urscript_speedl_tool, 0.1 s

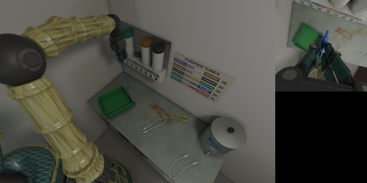R -140 588 679, 6 100 6, 75 -1 -66, 13. Base. Camera 1174, -6 82 57, 100 7 0

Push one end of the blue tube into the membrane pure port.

speedl(in_tool([-0.002, 0.010, 0.006, 0.00, 0.00, 0.00]), a=5)
rq_move(255)
set_base([0.000, 0.000, 0.00])
